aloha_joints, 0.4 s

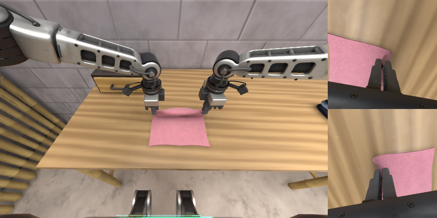R joints 102 44 -110 108 -88 75 -28, 431 -178 882, 4 0 -100, -100 -1 -4, 4. L joints 106 18 -116 97 -80 67 -14, 435 43 874, 5 0 -100, 100 1 5, 6. Torso joints 366. Base. Head 0 48. Camera 119 0 1237, 67 0 -74, 0 -100 0
[1.842, 0.308, -2.027, 1.700, -1.395, 1.163, -0.252, 0.06, 1.776, 0.766, -1.927, 1.890, -1.535, 1.308, -0.482, 0.04, 0.366, 0.000, 0.000, 0.000, 0.001, 0.839]

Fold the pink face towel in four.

[1.892, 0.314, -2.081, 1.857, -1.499, 1.089, -0.084, 0.07, 1.781, 0.825, -1.952, 2.064, -1.661, 1.272, -0.340, 0.06, 0.363, 0.000, 0.000, 0.000, 0.001, 0.839]
